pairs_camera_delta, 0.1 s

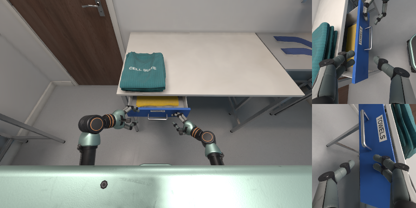R 117 98 761, -61 -35 71, 1 -90 -44, 44, tips 0 -31 146, 12 30 147, -12 30 146. L -110 67 642, 56 -4 83, -1 100 5, 44, tips 0 31 146, 12 -29 147, -12 -30 147. Base. Head 0 58. Camera 1409, 0 -53 -85

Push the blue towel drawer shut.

R: position x=+1 y=-19 z=+12 rotation rx=-0.1 ry=+0.1 rz=+0.0 grip=+3 thumb thumb_x=+0 thumb_y=+0 thumb_z=+0 index index_x=+0 index_y=+0 index_z=+0 middle middle_x=+0 middle_y=+5 middle_z=+1 | L: position x=+0 y=+0 z=+0 grip=-1 thumb thumb_x=+0 thumb_y=+0 thumb_z=+0 index index_x=+0 index_y=+0 index_z=+0
